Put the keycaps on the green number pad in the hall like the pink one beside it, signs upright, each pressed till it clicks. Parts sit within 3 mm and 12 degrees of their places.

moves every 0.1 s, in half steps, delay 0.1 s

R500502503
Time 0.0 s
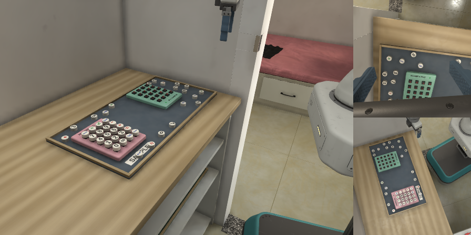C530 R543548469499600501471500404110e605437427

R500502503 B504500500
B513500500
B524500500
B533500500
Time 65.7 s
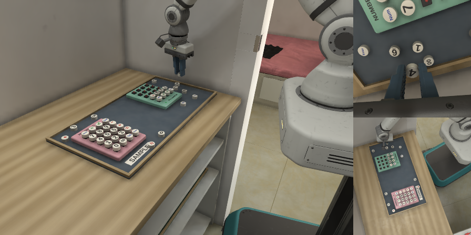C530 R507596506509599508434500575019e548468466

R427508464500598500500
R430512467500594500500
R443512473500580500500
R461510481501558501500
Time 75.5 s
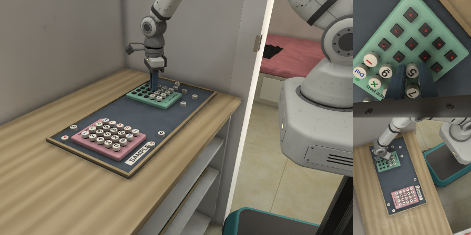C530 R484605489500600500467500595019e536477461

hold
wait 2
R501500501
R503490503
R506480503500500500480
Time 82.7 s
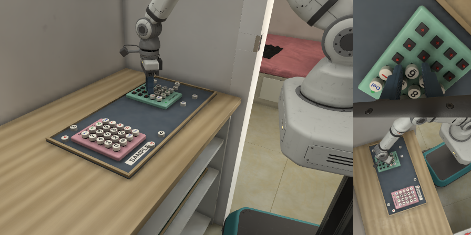C530 R480606483500600500474500597028e534477457

R504480504
R504484504
R503494503
hold
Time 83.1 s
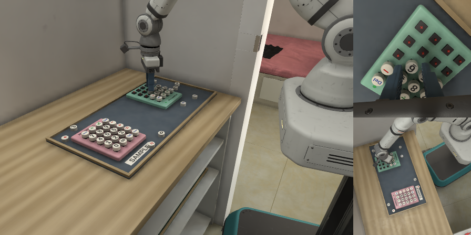C530 R481602483499600500474500597028e535475456

R501502501499500499480
hold
R501502501500500500500
hold
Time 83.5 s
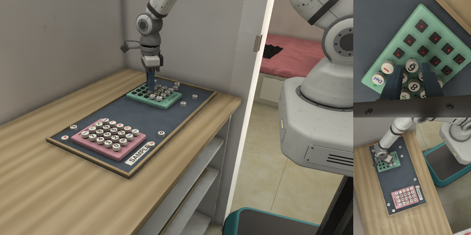C530 R481602483500600500474500597027e535475457

hold
hold
R500506503
R501514501
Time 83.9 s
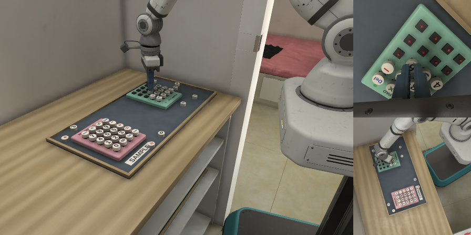C530 R481602483500600500474500597006e536475456

R501526501
R501534501
R500538503
R500540503
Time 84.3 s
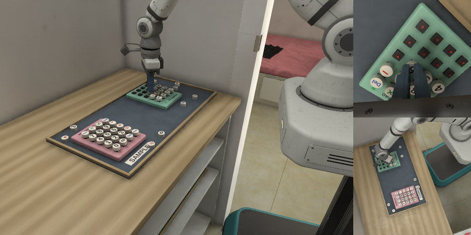C530 R481604483500600500474500597006e534477457

hold
hold
R500508503
R497482500499496499524
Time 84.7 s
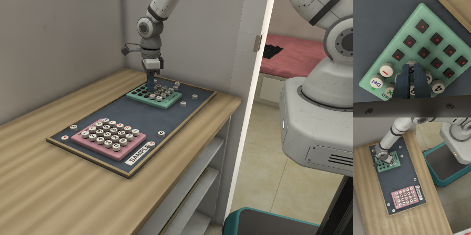C530 R481604483499600500474499597006e534477457

R483470482500476500500
R469466459500454500500
R448476432500430500500
R430482416499412501500
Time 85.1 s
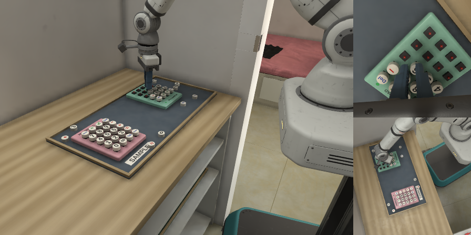C530 R478600479500600500460500591014e535474454

R423484404499404501500
R422486401499402501500
R421492402500402500500
R423496404499402499500
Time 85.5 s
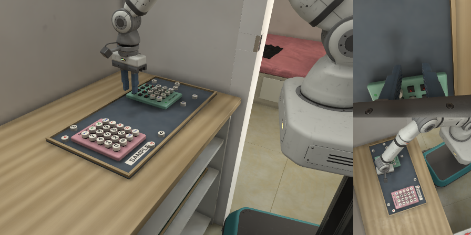C530 R464596461500600500413500550030e529475442

R423500404497402500500
R424504402497404500500
R424510402499404501500
R422514401499402501500
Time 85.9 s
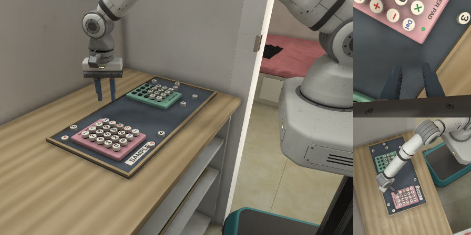C530 R448595441500600500401500484030e522482431

R421520402499402501500
R424524405499402501500
R438536420499402501500
R453546439497406500500
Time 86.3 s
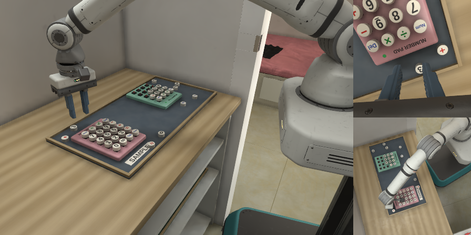C530 R432598421500600500433500425030e514496420

R474548466497430500500
R488542486499456501500
R497524497500480503500
hold
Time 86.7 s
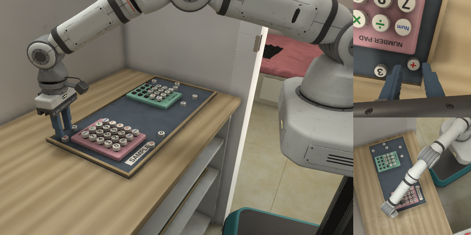C530 R425607412500600500478500402030e510509416

R501502501500498500500
hold
hold
hold
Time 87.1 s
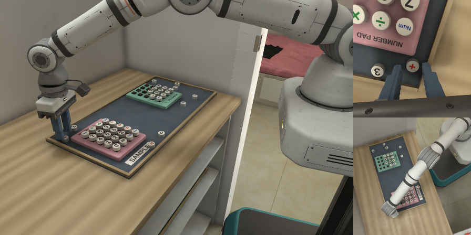C530 R425608412500600500482500402030e509510416

hold
hold
R503500500
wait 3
R501510501
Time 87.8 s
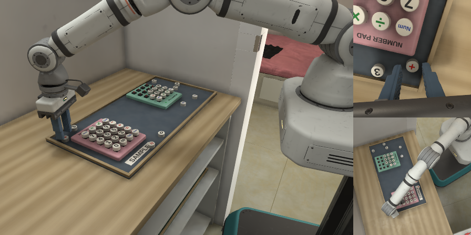C530 R425608412500600500482500402030e510510416

R501516501
R501518501
R501512501500500500470
R501506501
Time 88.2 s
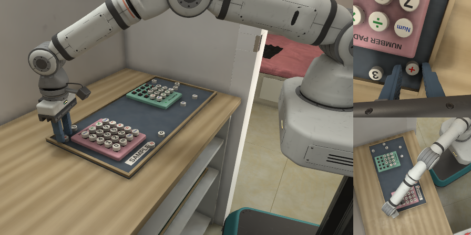C530 R425610412500600500482500402030e509512415

hold
hold
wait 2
R503498503500502500500
R503478505500506500500
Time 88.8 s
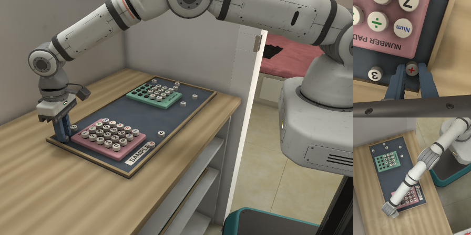C530 R425611412500600500482500402019e509512415

R508452510500514500500
R518434525500532500500
R536432543500548500500
R555442568500556500500
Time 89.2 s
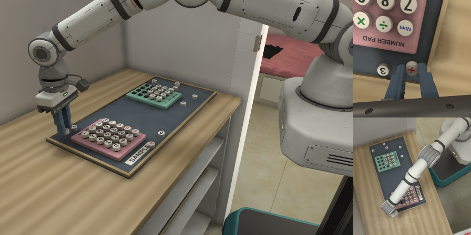C530 R426603413500600500471500404019e511505416

R568452586500558500500
R576468595500558500500
R576480595500558500500
R576492592501558499500
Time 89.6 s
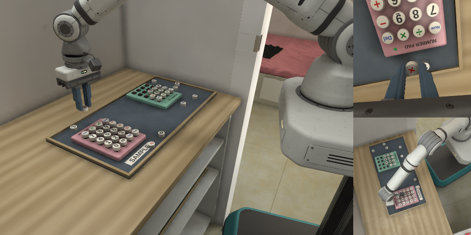C530 R439593429499600500436500423019e519486425

R574496594501558499500
R574502594500558500500
R576506595500558500500
R577510594499558499500
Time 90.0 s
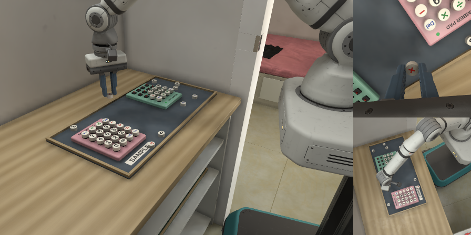C530 R454591447499600500411499455019e526476435

R574514594500556497500
R574518594501556499500
R573520590501556499500
R559518572500548500500
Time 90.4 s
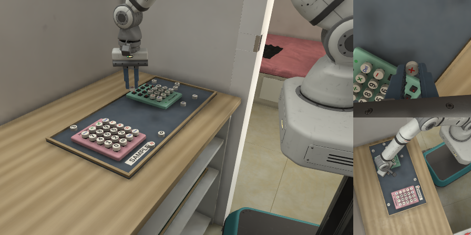C530 R469594466500600500400500493019e532472445

R540514552500534500500
R520508526500518500500
hold
hold
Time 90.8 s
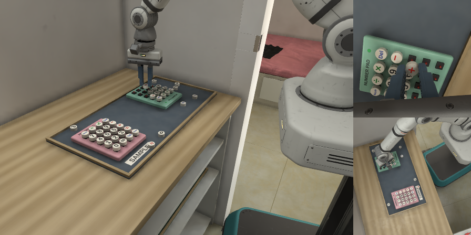C530 R478596477500600500402500519019e536472452

R501502501
hold
hold
R499524501
R499546501
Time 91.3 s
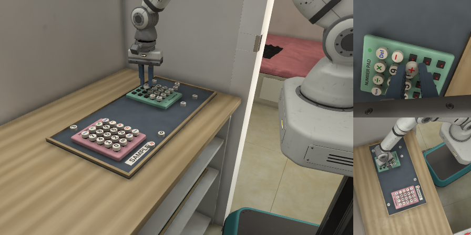C530 R478596477500600500402500519019e536472452

R500548503
R500530503
R501514501
R501508501500500500510
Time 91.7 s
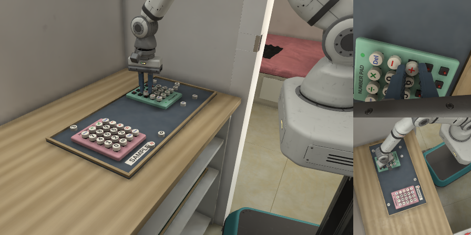C530 R478604477500600500402500519019e533476453

R500506503500500500509
hold
R501502501
R501500501
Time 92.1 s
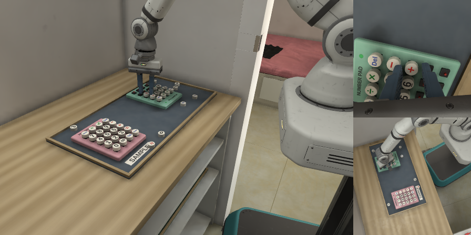C530 R478604477500600500402500519028e533477454

R501492501
R501486501500500500480
R500488503
hold
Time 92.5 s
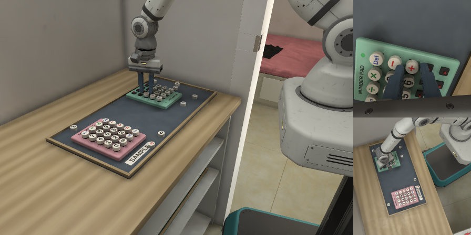C530 R478603477500600500402500519019e533475453

hold
R501504501
R501512501
R501526501
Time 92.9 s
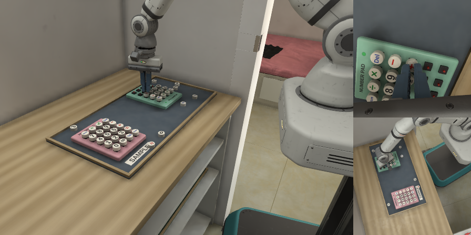C530 R478602477500600500402500519006e534475453

R501536501
R500536500
R501538501
hold
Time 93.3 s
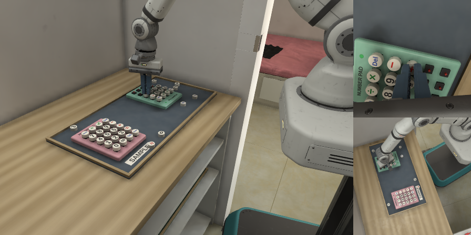C530 R478604477499600500402499519006e532477454

hold
R501508501
R503480505500500497524
R517468520500504500500
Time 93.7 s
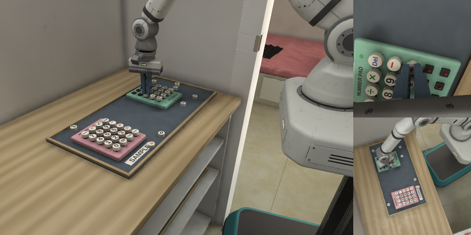C530 R478604477500600500402500519006e533477454

R537466539501508501500
R562482566500512500500
R574490585499514499500
R586498596499516499500
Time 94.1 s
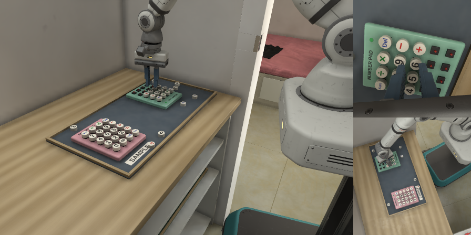C530 R484599484500600500403500524024e538472456

R584506595500516500500
R572528578500516500500
R554544559500516500500
R533550538500512500500
